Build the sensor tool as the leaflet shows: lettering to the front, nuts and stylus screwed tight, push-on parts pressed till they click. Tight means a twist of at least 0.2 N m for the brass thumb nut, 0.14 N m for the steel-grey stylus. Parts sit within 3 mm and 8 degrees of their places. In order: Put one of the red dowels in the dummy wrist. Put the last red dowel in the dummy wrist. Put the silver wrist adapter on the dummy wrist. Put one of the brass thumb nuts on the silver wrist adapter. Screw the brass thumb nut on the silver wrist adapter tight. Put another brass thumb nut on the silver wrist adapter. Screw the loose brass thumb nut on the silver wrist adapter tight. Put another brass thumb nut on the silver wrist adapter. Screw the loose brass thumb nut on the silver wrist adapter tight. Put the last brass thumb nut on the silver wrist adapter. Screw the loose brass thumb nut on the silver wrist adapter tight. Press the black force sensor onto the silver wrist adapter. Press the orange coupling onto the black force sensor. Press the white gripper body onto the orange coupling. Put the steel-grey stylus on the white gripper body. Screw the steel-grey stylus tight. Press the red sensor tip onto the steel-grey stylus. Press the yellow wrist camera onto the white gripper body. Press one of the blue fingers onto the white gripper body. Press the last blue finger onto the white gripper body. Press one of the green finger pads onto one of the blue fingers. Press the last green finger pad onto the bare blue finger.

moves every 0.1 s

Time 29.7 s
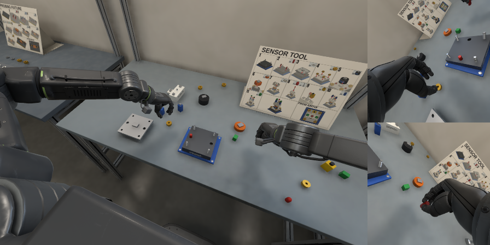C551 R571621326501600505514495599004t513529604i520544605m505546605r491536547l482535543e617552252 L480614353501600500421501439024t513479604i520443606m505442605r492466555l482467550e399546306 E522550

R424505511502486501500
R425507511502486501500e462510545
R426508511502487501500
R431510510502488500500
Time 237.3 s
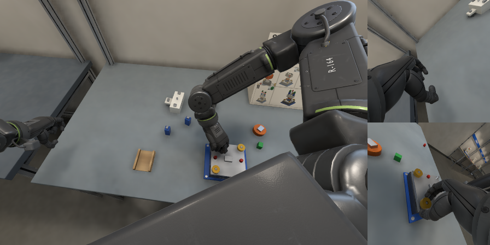C558 R530629307499600500568500427033t513517604i520562605m505562605r492534555l482533550e572541327 L398611305500600500499500400020t514483590i514438592m505464562r491466555l482468550e373543215 E477557

hold
hold
R501500500500498500500
hold
hold
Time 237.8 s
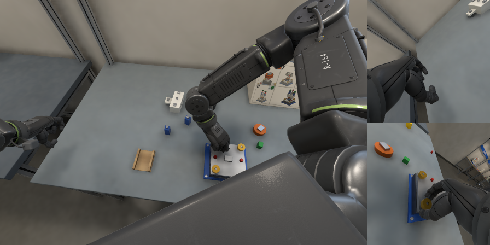C558 R530628307500600500576500434033t513517604i520562605m505562605r492534555l482533550e567539328 L398611306500600500499500400020t514483590i514438592m505464562r491466555l482468550e373543215 E477557

R501499499500501500500t500502500i500497500m500497500
R501500499500502500500t500504500i500495500m500495500
R501500499500503500500t500504500m500495500e500499500
Rt500504500i500495500m500495500e499499500
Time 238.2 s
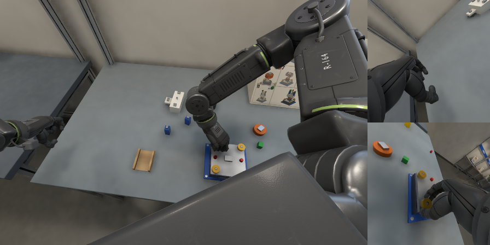C558 R530628307500600500574500433025t513520604i520558605m505558605r492534555l482533550e567539328 L398611306500600500499500400020t514483590i514438592m505464562r491466555l482468550e373543215 E477557

Rt500504500i500495500m500495500
R501499499500504500500i500495500m500499500
R501499499500517500500t500499500i500497500
R501500499500534500500t500507498i499497499m500495498l501500499e524504493
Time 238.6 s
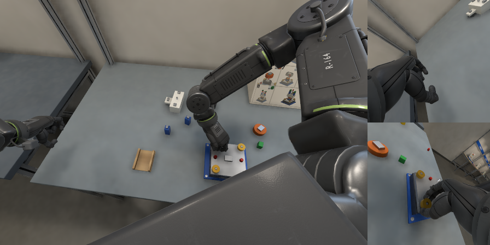C558 R530628307500600500568500426023t513520605i521555606m505557606r492534555l482533550e568538328 L398611306500600500499500400020t514483590i514438592m505464562r491466555l482468550e373543215 E477557

R501500500501550500500t501515496i498494498m500491497r500500497l501500498
R500500500501560500500e550512481
R500500499500565500500t502515496i499493498l501500498e562524472
R500500499500568501500t502516495i499492497m499491496r500500498l500500498e568531463
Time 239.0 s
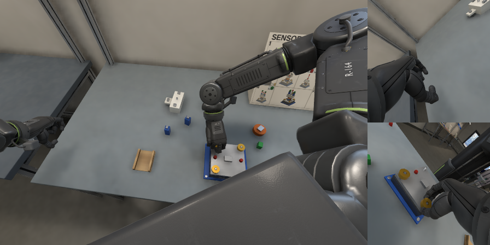C558 R530629307500600500520500402020t513522604i520555605m506555605r492534553l483533548e581543323 L398611305500600500499500400020t514483590i514438592m505464562r491466555l482468550e373543215 E477557

R501500500500569501500t502513497i499493498m499493498r500500498e566530454
R501499500500569500500t501515496i498492498m499492497r500500498l500500498
R501499500500569500500t501517495i498491497r500500498l500500498
R501500500500569500500t502519494i498490497m500490496r500500498
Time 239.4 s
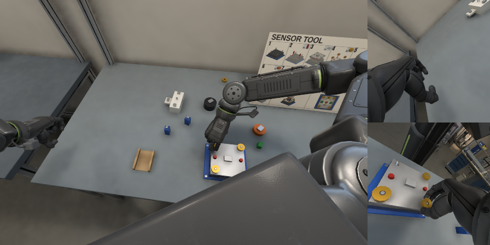C558 R530629307501600500440501420019t513523604i520555605m505555605r492534550l482533546e601550309 L398611306500600500499500400020t514483590i514438592m505464562r491466555l482468550e373543216 E477557

R501500500500569501500r500500498l500501498
R501500500501568501500r500501498
R501500500501565501500l500501498
R501499499501560501500
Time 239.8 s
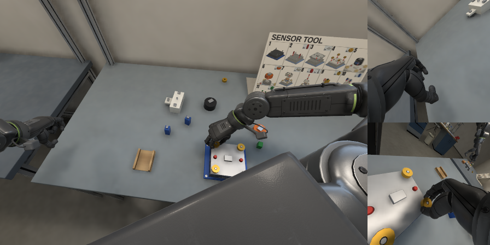C557 R530629308502600500402502480019t514524604i520556605m505556605r492535548l482534544e613552294 L398611306500600500499500400020t514483590i514438592m505464562r492466555l482468550e373543216 E477557

R501499499501552501500
R500499499501543502500t500517494i498488496r500501499l500501499
R500499500501529502500
hold
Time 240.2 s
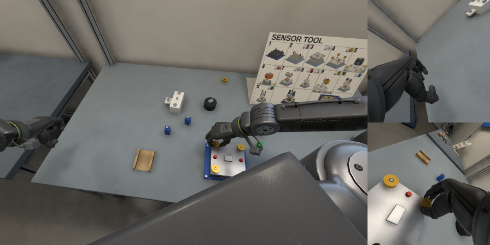C557 R530629307500600500403500525019t514524604i520555605m505556605r492536547l482535543e617552285 L398611306500600500499500400020t514483590i514438592m505464562r491466555l482468550e373543216 E477557

hold
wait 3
Rt500513496i498491497m500493497
Rt500505499i499497499m500497499
Rt500499500i500501500m500501500
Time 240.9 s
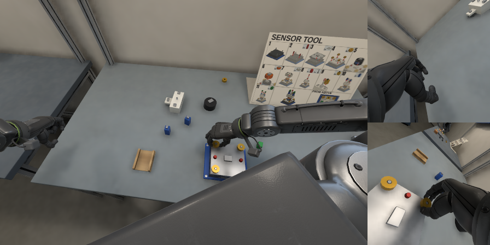C557 R530629307500600500404500528020t514523604i520555605m505556605r492536547l482535542e617552285 L398611306500600500499500400020t514483590i514438592m505464562r491466555l482468550e373543216 E477557

R501500500500496499500t500499500i500501500m500501500
R501500499500485499500t500498500i500502500m500502500
R501501499500473499500t500498500i500502500m500502500
R501501499500459500500t500495500i500505500m500505500r500500501l500499501
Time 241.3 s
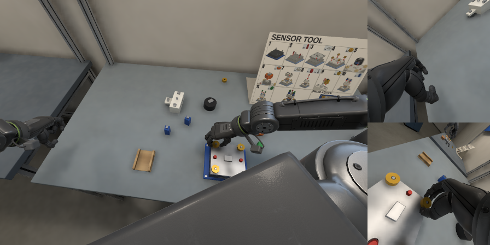C558 R530629307501600500401501512026t514521604i521559606m505559606r492536547l482535542e617552286 L398611306500600500499500400020t514483590i514438592m505464562r492466555l482468550e373543216 E477557

R500500499500449500500t499496500i499505500m500505500r500498503l501498502
R499499499499440501500m500505499r500499505l500498504
R498498499499434501500i499501499m500501499r500499503
R498498499499431502500i500499500r500500502l500499505
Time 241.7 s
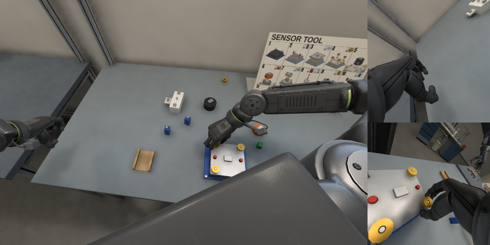C558 R530629307501600500413501451033t513517604i520563605m505563605r492534551l482533546e611553295 L398611306500600500499500400020t514483590i514438592m505464562r491466555l482468550e373543216 E477557

R498498499499429501500m500499500r500500502
R499498499499428501500t500499500l501500503
R499498499499428500500e452502548
R499499499499428500500r500500502e448497546
